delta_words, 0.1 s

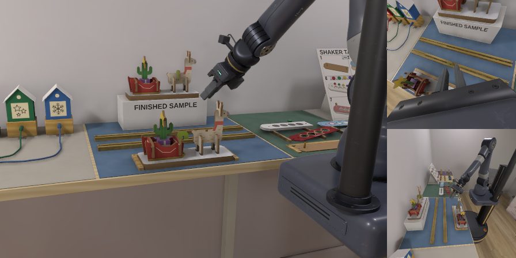R 46 210 1074, -54 72 42, 58 -4 81, 16. Base. Camera 371, 1 28 96, 100 -3 0

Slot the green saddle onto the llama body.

R left 6 down 7 away 14 ccw 9 B500500500
